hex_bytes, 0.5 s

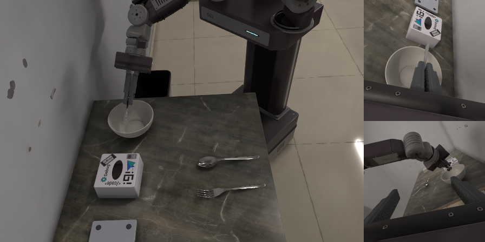R -170 579 1066, 14 7 -99, -92 38 -10, 110. L -227 676 714, -22 69 -69, -97 -25 6, 4. Camera 802, -6 74 67, 100 8 0

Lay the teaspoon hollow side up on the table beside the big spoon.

8008008008008008000008955EF7EF85B75D919FFF
